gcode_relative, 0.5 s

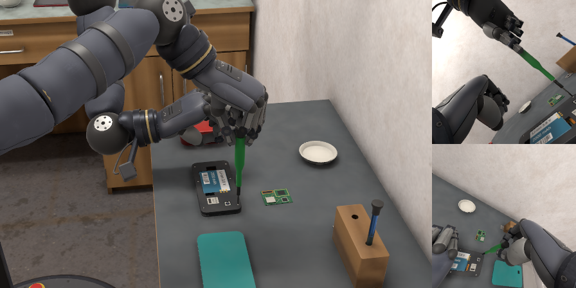R 494 -153 1022, 3 -2 -100, 100 -3 3, 2, tips 17 34 124, 17 58 125, 6 45 63, -10 43 56, -22 42 50. L 484 -37 959, 84 25 -49, -51 3 -86, 0, tips 21 -44 80, 18 -48 125, 6 -43 74, -10 -40 67, -22 -39 60. Base. Camera 509 -868 1489, -6 83 -56, 100 7 -1

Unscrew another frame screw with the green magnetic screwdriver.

T1 G91 G1 X1.2 Y0.9 Z1.0 A0.2 B0.1 C21.7 S0.0
